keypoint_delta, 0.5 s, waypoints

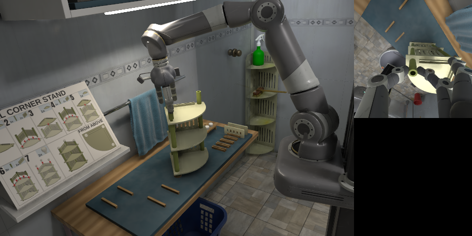R -71 440 1083, 9 100 2, -12 -1 99, 17, tips 0 -22 175, 30 95 176, 0 19 177, -30 95 176. Base. Camera 802, -4 42 91, 100 9 0

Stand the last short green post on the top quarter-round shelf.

R500510500499499504500499495t500499500i500500500m500501500r500500500 B500500500
